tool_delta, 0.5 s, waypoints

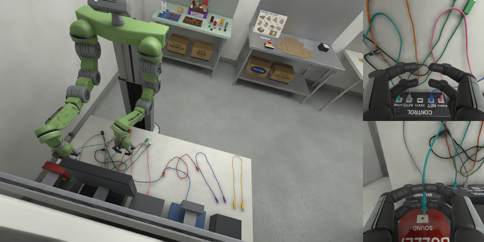R -494 950 367, 0 100 -2, 97 0 -22, 0, tips 18 -4 130, 18 7 130, -18 11 129, -18 -10 129. L -226 1019 452, -2 99 -10, 97 0 -23, 19, tips 18 17 131, 18 -18 130, -18 -17 130, -18 18 131. Base. Camera 1124, 11 81 58, 99 -14 0

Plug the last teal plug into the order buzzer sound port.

R486495502500501500500t501521481i500467468m500468473r500531471 L500500500500500500499t500500500i500500500m500501500r500500500 B500500500
